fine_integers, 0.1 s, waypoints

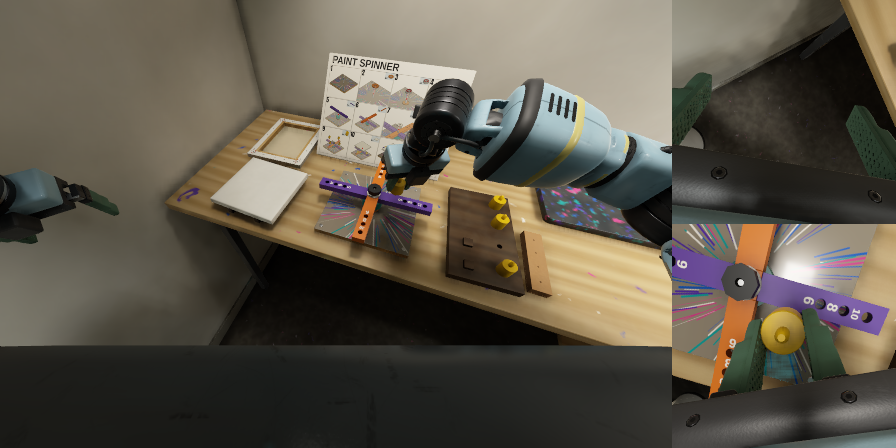R 554 -145 138, 32 5 -95, 15 -99 0, 30. L 404 460 191, 38 22 -90, 51 -86 0, 110. Base. Head 0 53. Camera 163 0 504, 60 0 -80, 0 -100 0
55435,-14476,13809,-30646,-2241,-5051,3002,40420,46043,19150,-28501,-7768,-6534,11000,0,0,0,2,9237

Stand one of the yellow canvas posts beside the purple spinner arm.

59434,-4475,12809,-29907,-5170,-4986,95,40429,46052,19144,-28469,-7759,-6636,11000,74,-37,-1,31,9197
